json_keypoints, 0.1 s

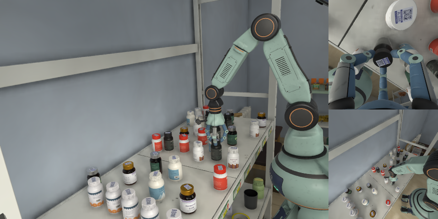R 310 -144 106, -1 0 -100, -22 -97 0, 39, tips 0 -29 146, 24 14 146, -22 13 145. Base. Camera 429 973 601, 11 -96 -27, -99 -9 -8
{"arm": {"points": [310.9, -144.1, 226.1, 316.6, -115.4, 106.1, 303.4, -172.4, 106.1], "thumb": [0.0, -28.8, 145.8], "index": [23.9, 13.5, 145.6], "middle": [-22.0, 12.9, 144.7]}, "base": [0.0, 0.0, 0.000]}

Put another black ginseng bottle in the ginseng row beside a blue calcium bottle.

{"arm": {"points": [310.3, -144.1, 218.2, 314.6, -122.6, 98.3, 304.8, -165.0, 98.2], "thumb": [0.0, -10.3, 138.6], "index": [3.8, -2.3, 134.6], "middle": [-4.7, 1.5, 135.7]}}
